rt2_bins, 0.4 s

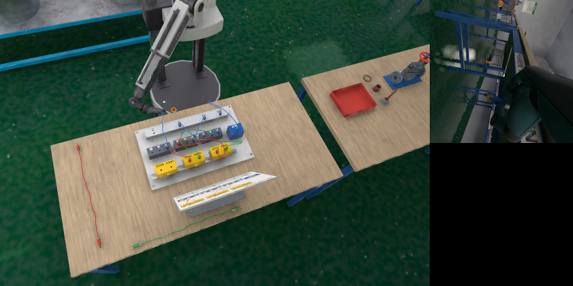R 532 -319 671, 89 13 -43, -4 98 22, 0, tips 18 35 105, 19 58 104, 7 33 80, -9 30 73, -17 31 64. Base. Camera 1431 -479 2276, -37 23 -90, 36 93 9

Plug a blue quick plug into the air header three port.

0 129 128 137 128 128 128 255 127 130 127 128 127 127 128 127 124 128 127 124 128 128 124 128 128 128
